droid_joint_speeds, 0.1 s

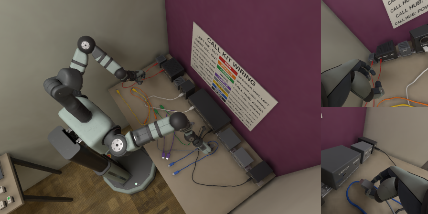R joints 107 29 -1 98 42 24 96, 446 -520 51, 49 -15 -86, -32 -95 -2, 8, tips 13 24 104, 13 53 105, 5 38 53, -9 36 47. L joints 127 12 49 122 57 22 38, 483 82 204, 7 -19 -98, -94 -34 0, 10, tips 14 -23 91, 15 -55 92, 6 -37 62, -9 -34 55. Torso joints 812. Base. Camera 66 -592 1411, 26 34 -91, 66 -74 -9

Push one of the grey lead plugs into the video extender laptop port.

[-0.03, -0.02, 0.02, -0.11, -0.02, -0.08, -0.05, 1.00, 0.000, 0.000, 0.000, 0.000, 0.000, 0.000, 0.000, 0.000, 0.000, 0.000, 0.000, 0.000, 0.00, 0.00, 0.00, 0.00, 0.00, 0.00, 0.00, 0.87, 0.000, 0.000, 0.000, 0.000, 0.000, 0.000, 0.000, 0.000, 0.000, 0.000, 0.000, 0.000, 0.000, 0.000, 0.000, 0.00]
